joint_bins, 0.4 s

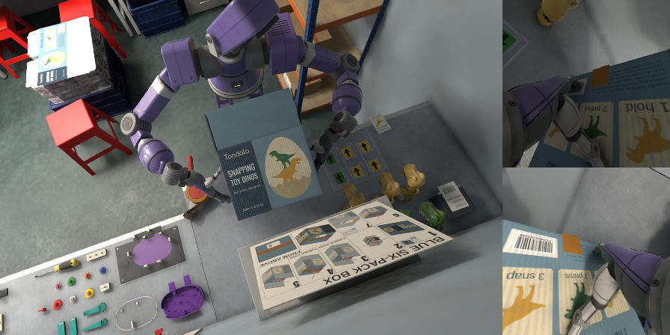R joints 61 57 -42 105 107 -51 88, 494 -100 1044, -10 100 -2, 59 4 -80, 96, tips 15 -37 106, 21 129 107, 4 131 107, -13 131 104. L joints 25 61 -3 115 102 -53 92, 461 192 1045, 12 -99 -1, -59 -8 80, 96, tips 16 37 105, 21 -130 107, 4 -131 107, -12 -130 104. Torso joints 462. Base. Camera 836 6 2097, -35 -1 -94, 17 98 -8

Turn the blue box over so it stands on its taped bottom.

157 112 101 92 146 72 176 255 128 128 128 128 128 128 128 127 129 128 128 128 162 129 93 104 146 83 183 255 128 128 128 128 128 128 128 128 128 128 128 128 128 128 128 128
